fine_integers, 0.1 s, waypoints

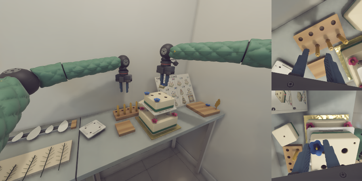R 835 -134 267, 0 0 -100, -75 -66 0, 27. L 855 147 201, 0 0 -100, -19 -98 0, 34. Base. Head 4 20. Camera 157 8 466, 93 7 -35, 8 -100 0
83458,-13447,26673,28583,-12965,-17,2739,85458,14722,20124,31272,-2935,-22,3400,0,0,0,765,3463

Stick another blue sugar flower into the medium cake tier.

83351,-12051,26073,28618,-12938,-35,2488,85458,14722,20124,31277,-3023,-2,3400,-6,8,0,690,3502
